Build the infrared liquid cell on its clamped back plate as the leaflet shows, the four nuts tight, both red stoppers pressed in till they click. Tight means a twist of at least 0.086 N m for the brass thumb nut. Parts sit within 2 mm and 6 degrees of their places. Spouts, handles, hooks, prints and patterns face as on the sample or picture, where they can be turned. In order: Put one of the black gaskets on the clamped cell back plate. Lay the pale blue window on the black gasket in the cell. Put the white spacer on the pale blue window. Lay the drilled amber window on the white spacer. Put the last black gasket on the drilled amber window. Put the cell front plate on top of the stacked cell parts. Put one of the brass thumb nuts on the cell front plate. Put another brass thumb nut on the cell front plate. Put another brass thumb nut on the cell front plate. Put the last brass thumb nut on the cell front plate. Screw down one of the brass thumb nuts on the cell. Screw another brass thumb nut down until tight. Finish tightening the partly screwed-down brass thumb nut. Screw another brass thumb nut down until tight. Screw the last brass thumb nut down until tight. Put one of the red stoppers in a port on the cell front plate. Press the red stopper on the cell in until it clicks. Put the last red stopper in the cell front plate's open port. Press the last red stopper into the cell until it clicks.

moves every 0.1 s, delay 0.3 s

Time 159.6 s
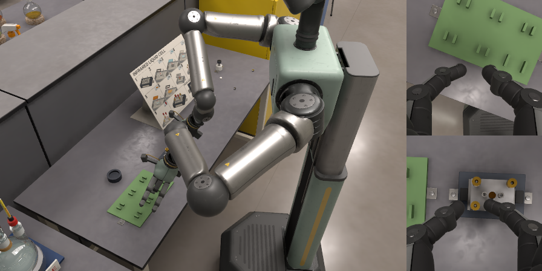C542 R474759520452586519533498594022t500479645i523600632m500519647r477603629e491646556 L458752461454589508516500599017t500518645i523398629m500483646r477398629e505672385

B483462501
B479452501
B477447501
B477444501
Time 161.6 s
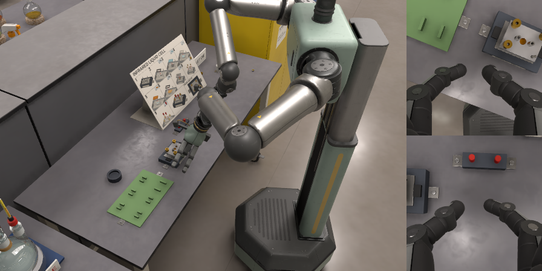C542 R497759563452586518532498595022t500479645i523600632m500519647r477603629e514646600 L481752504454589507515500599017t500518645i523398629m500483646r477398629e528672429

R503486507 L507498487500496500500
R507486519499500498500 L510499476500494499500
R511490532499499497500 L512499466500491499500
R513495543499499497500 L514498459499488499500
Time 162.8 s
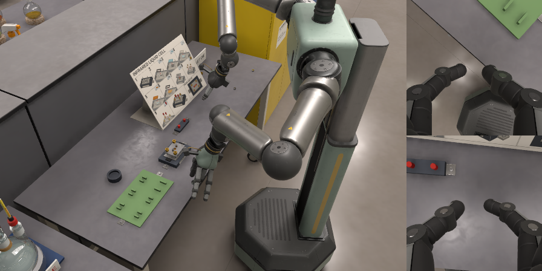C542 R505754598460591514530498596022t500479645i523600632m500519647r477603629e524642645 L493752468457590492480499598017t500518645i523398629m500483646r477398629e553668409

R501501555499499495500
R499501556499499496500
R498501554498498496500
R498500553498498496500
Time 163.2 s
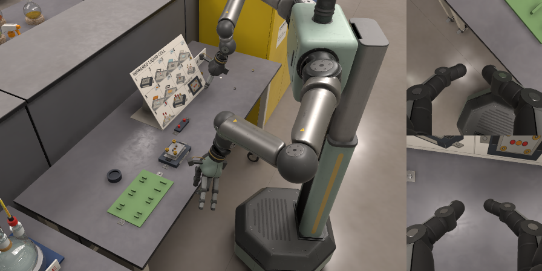C542 R506755621466593511528498596022t500479645i523600632m500519647r477603629e550652676 L496752459458590488472500596017t500518645i523398629m500483646r477398629e560667406

R496500553499499496500
R495501554499499496500
R494501553499499496500
R493500553499499496500
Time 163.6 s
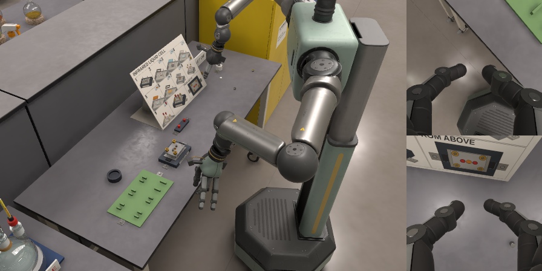C542 R505756645473596508526499597022t500479645i523600632m500519647r477603629e572656687 L496752459458590487472500596017t500518645i523398629m500483646r477398629e560666406

R492500552499498496500
R493500546499499497500
R494500539500499498500
R495499528500499498500
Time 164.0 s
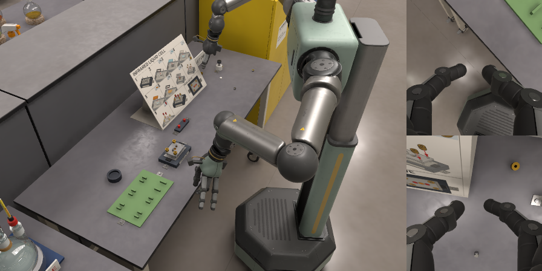C542 R502756668479598506524500597022t500479645i523600632m500519647r477603629e581658689 L496752459458590487472500596017t500518645i523398629m500483646r477398629e560666406

R497499518
R499499509
hold
hold
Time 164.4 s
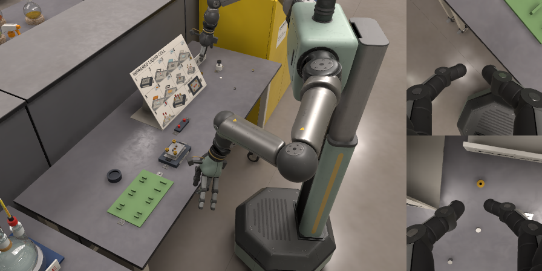C542 R498757686483599503522501597022t500479645i523600632m500519647r477603629e579658689 L496752459458590487472500596017t500518645i523398629m500483646r477398629e560666406

hold
hold
hold
hold
hold
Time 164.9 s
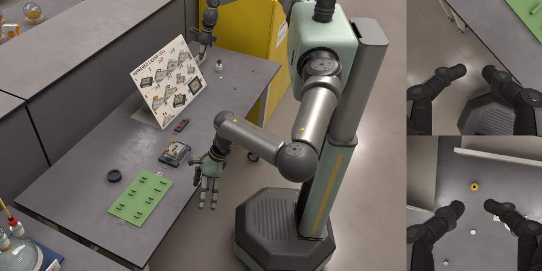C542 R498757688483598504522500597022t500479645i523600632m500519647r477603629e579658689 L496752459458590487472500596017t500518645i523398629m500483646r477398629e560666406

R501505499500501500500
R501512499
R501521499500502500500
R501528499500503500500
R501531499500504500500
R501529500501504501500
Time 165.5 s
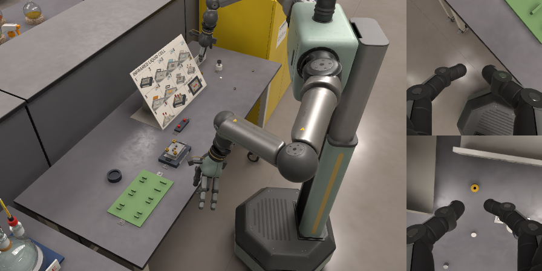C542 R498761687483599504524500597022t500479645i523600632m500519647r477603629e578658689 L496752459458590487472500596017t500518645i523398629m500483646r477398629e560666406

R501522500
R501514500
R501507499500501500500
R501501499
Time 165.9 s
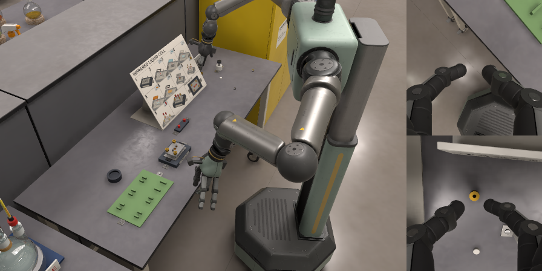C542 R498774687484598505529500596022t500479645i523600632m500519647r477603629e573662688 L496752459458590487472500596017t500518645i523398629m500483646r477398629e560666406

hold
hold
R501503500
R501507500
R500510500
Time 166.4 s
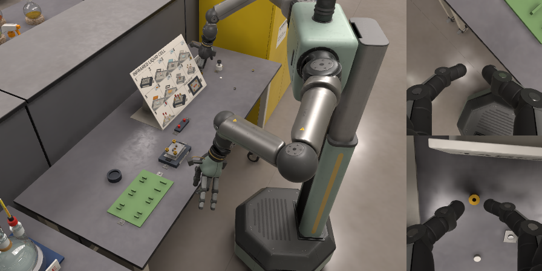C542 R498777687484598505530500595022t500479645i523600632m500519647r477603629e572663687 L496752459458590487472500596017t500518645i523398629m500483646r477398629e560666406

R500510499
R501509499
R501507500
R501503500
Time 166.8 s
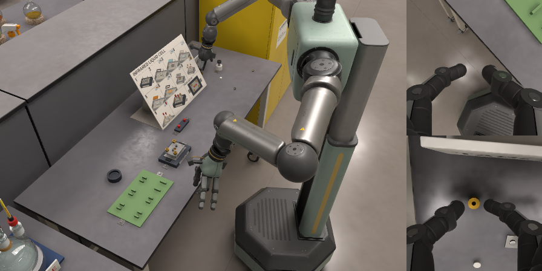C542 R497780687484598505530500596022t500479645i523600632m500519647r477603629e570664686 L496752459458590487472500596017t500518645i523398629m500483646r477398629e560666406

hold
Rt500503500i500503497m500498500
Rt500506500m500494500
hold
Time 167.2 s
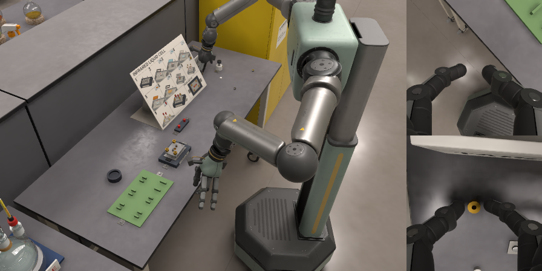C542 R498783687483598505530500595022t500480645i523600632m500519647r477603629e569666686 L496752459458590487472500596017t500518645i523398629m500483646r477398629e560666406

Rt500506500m500494500
Rt500506500m500494500
Rt500503499m500496499
Rt500506497i500501499m500491496r500496504
Ri500498502r500494505
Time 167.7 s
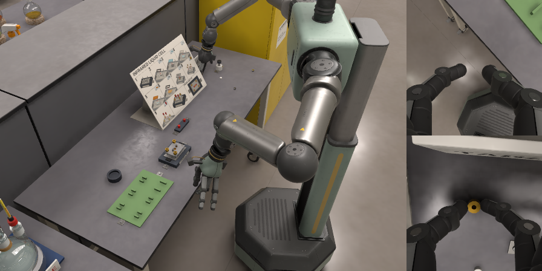C542 R497783687483598505530500595013t500484646i523599633m500514647r477603629e569666686 L496752459458590487472500596017t500518645i523398629m500483646r477398629e560666406

Rt500508497i500496503m500489496r500494505
R501500500i500496503r500494505
Ri500496503r500494505
Ri500495503r500493505
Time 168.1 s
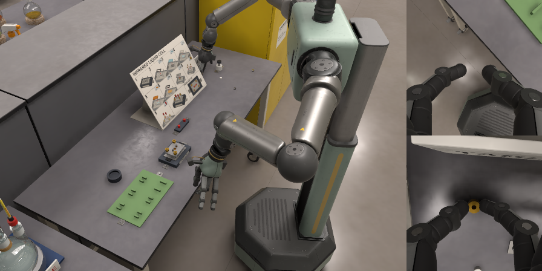C542 R498783687483598505530500595010t500485645i523597634m500513647r477600631e569666686 L496752459458590487472500596017t500518645i523398629m500483646r477398629e560666406

Ri500495503r500496503
hold
Ri500495503r500498501
Ri500495503r500499501
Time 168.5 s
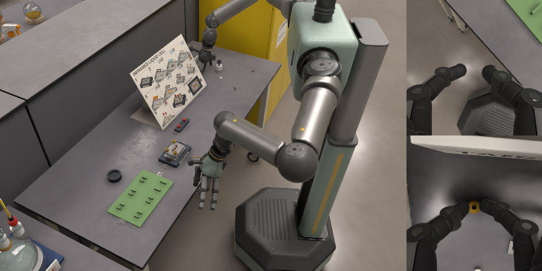C542 R498783687483598505530500595010t500485645i523593637m500513647r477593637e569666686 L496752459458590487472500596017t500518645i523398629m500483646r477398629e560666406

hold
R501498500i500497502r500498501
R501497500i500498501r500500499
R500495500t500506498m500491496r500501499
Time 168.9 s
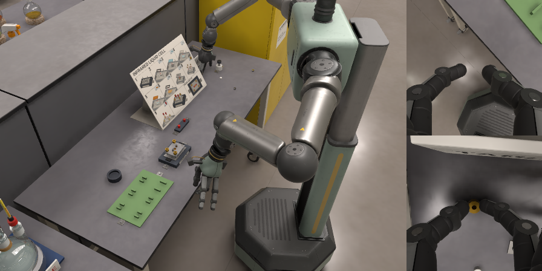C542 R498783687483598505530500595010t500485645i523586641m500513647r477590639e569666686 L496752459458590487472500596017t500518645i523398629m500483646r477398629e560666406

R501493499t500504499i500501499m500492497r500499500
R501492499i500504497
R500492500i500505497r500499501
Ri500505497r500501499
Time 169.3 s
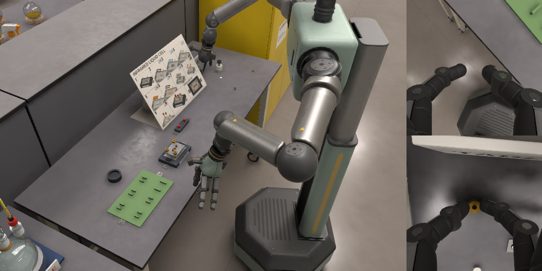C542 R498782687484599505530500595010t500486645i523583643m500513647r477590639e570665686 L496752459458590487472500596017t500518645i523398629m500483646r477398629e560666406

R501498499
hold
Ri500502499r500502499
R501497500
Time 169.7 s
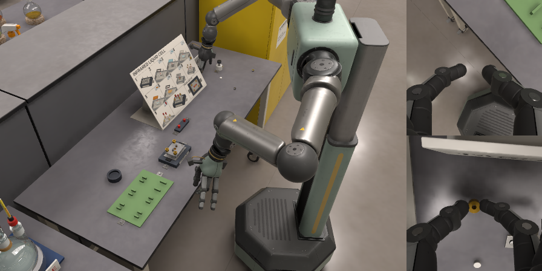C542 R498780687483598505530500595011t500485645i523589639m500513647r477589639e571664686 L496752459458590487472500596017t500518645i523398629m500483646r477398629e560666406

R502491499500499500500
R502484497500498500500
R503474491500497500500
R506469483500495500500
R510472470500494500500
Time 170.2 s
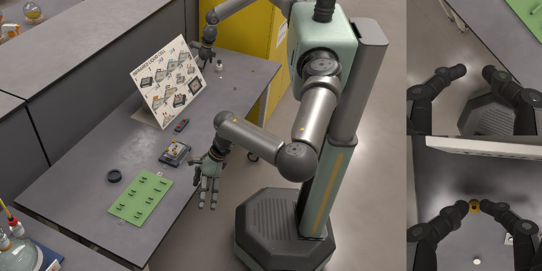C542 R498777687484598505529500596011t500485645i523591638m500513647r477591638e571664687 L496752459458590487472500596017t500518645i523398629m500483646r477398629e560666406

R514479458500494499500e508492502 Le498500501
R516489451500493499500e501494500
R516496448500493500500
R515500449500493500500
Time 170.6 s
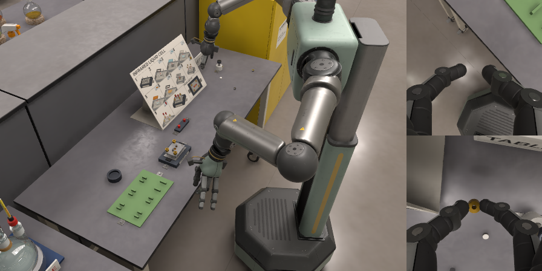C542 R501766677483598504522500598011t500485645i523591638m500513647r477591638e577661689 L496752459458590487472500596017t500518645i523398629m500483646r477398629e560666406

R514500447500492499500
R512500448500492499500
R511500447500492500500e473497491
R510500447500493500500
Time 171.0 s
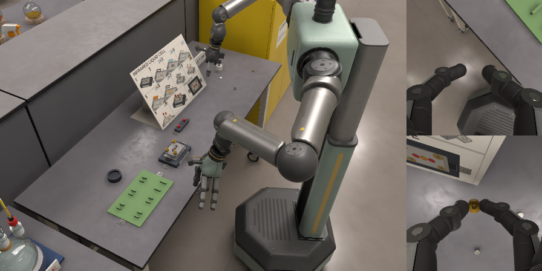C542 R508764655483598503511499599011t500485645i523591638m500513647r477591638e577660689 L496752459458590487472500596017t500518645i523398629m500483646r477398629e560666406

R508499447500492500500
R505499447500492500500
R503499446500492500500
R500499447500492500500e451498470
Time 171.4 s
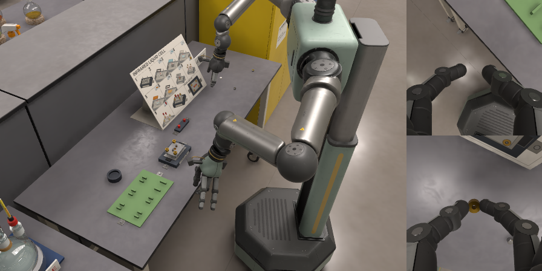C542 R513764630483599502497498600011t500485645i523591638m500513647r477591638e563659683 L496752459458590487472500596017t500518645i523398629m500483646r477398629e560666406

R498500448500492500500e453498465
R494499447500492500500e454499460
R492499448500492500500
R488499449500492500500
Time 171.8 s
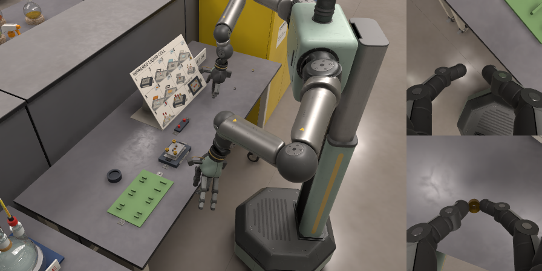C542 R513764609483598500487498599011t500485645i523591638m500513647r477591638e547659674 L496752459458590487472500596017t500518645i523398629m500483646r477398629e560666406

R486500450500492500500
R482499451500492500500
R478499453500493501500
R476499454500493501500
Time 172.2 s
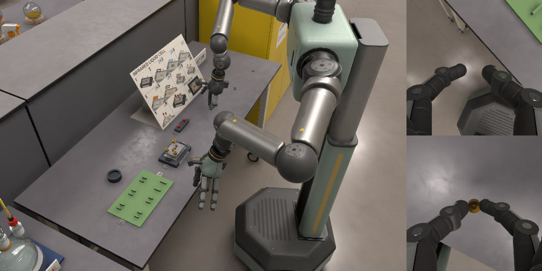C542 R509764586483599498475497597011t500485645i523591638m500513647r477591638e529659656 L496752459458590487472500596017t500518645i523398629m500483646r477398629e560666406

R474499455500492501500
R473498456500492501500e485499457
R473498456500493501500e488499456
R473499457500493501500e491501457
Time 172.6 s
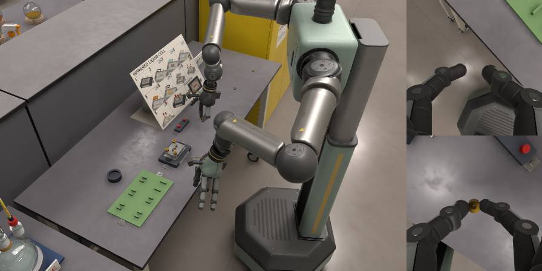C542 R500764565483599497464497593011t500485645i523591638m500513647r477591638e518660636 L496752459458590487472500596017t500518645i523398629m500483646r477398629e560666406

R474500458500493501500
R476501462500494501500
R480503467500495501500
R487507480
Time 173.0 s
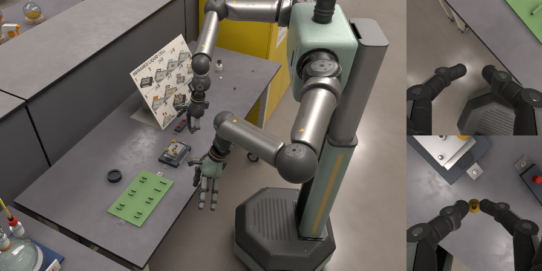C542 R488765546483598496454496589011t500485645i523591638m500513647r477591638e513661617 L496752459458590487472500596017t500518645i523398629m500483646r477398629e560666406

R494509489499498501500
R498506497
hold
hold
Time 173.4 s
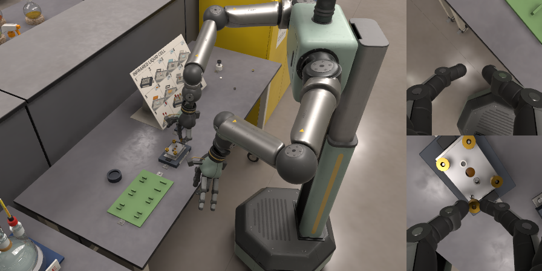C542 R480767533483598495449496586011t500485645i523591638m500513647r477591638e513663601 L496752458458590487472500596017t500518645i523398629m500483646r477398629e560666406

hold
hold
hold
R501499502
hold
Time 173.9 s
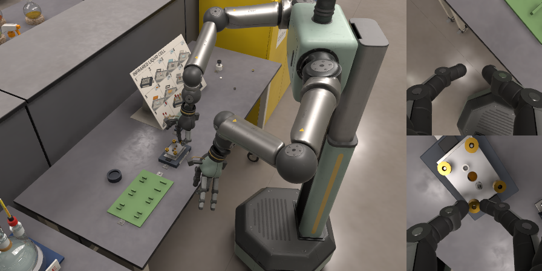C542 R480768532483598494448496585011t500485645i523591638m500513647r477591638e513664600 L496752459458590487472500596017t500518645i523398629m500483646r477398629e560666406

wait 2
R502499502
R503500502
R503501502501500499500
R503502502
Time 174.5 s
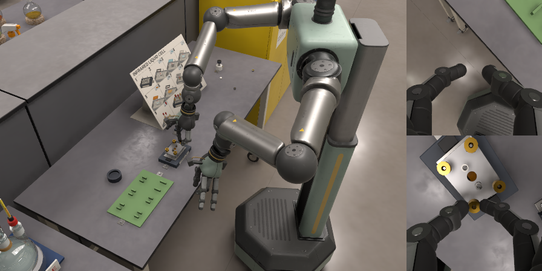C542 R480768533482598494448496585011t500485645i523591638m500513647r477591638e513664600 L496752459458590487472500596017t500518645i523398629m500483646r477398629e560666406

R502503501
R501504501
R501503501
R501503501
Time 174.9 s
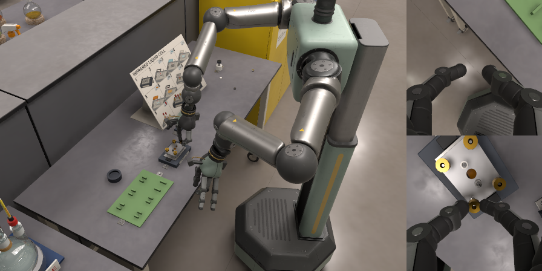C542 R481769533484598495448496585011t500485645i523591638m500513647r477591638e513664600 L496752459458590487472500596017t500518645i523398629m500483646r477398629e560666406

R502504501
R502504501
R501503501
hold
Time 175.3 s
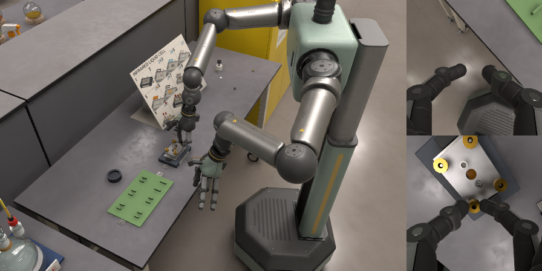C542 R480771533483598495448496585011t500485645i523591638m500513647r477591638e513666600 L496752459458590487472500596017t500518645i523398629m500483646r477398629e560666406

hold
hold
Lt500508503m500492503
Lt500526505m500474505
Lt500543504m500455503
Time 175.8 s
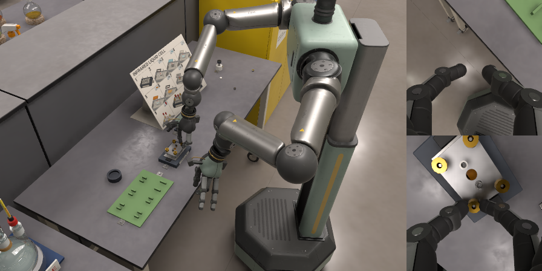C542 R481772533483598495448496585010t500485645i523591638m500513647r477591638e513666600 L496752459458590487472500596017t500518645i523398629m500483646r477398629e560666406

Lt500549498m500452498
Lm500465495
Lt500523494
hold
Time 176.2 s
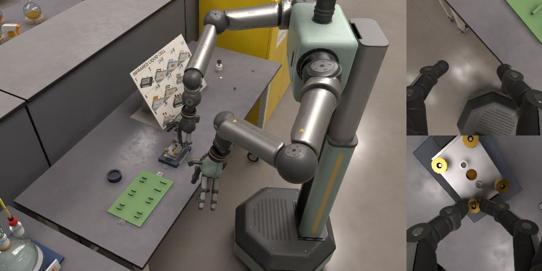C542 R481772533483598495448496585010t500485645i523591638m500513647r477591638e513666600 L496752459458590487472500596075t500545651i523398629m500452652r477398629e560666406

Lt500506498
Rt500503499m500494498 L500499502501499500500t500502499m500501500
Rt500501500m500498500 L497500505504493501500t500497499m500504499
Rt500499500m500501500 L493501508506486501500t500492500m500508500
